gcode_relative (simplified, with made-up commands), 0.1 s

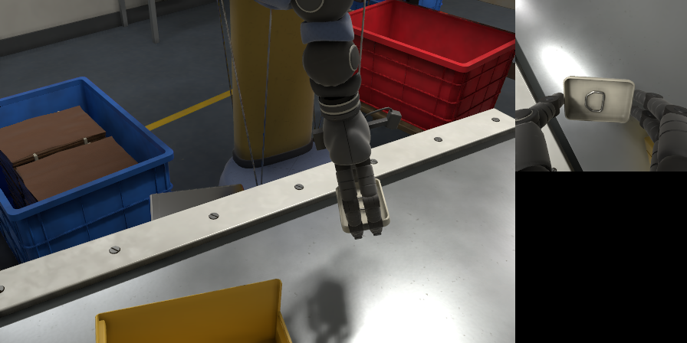R 874 -401 155, 14 23 -96, 88 -48 1, 113, tips 0 -73 177, 15 62 178, -15 62 178. Camera 1416 -877 711, -72 38 -58, 46 89 0

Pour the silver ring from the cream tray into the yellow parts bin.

G91 G1 X7.4 Y-20.7 Z8.8 A2.7 B-1.4 C-1.6 S97.6
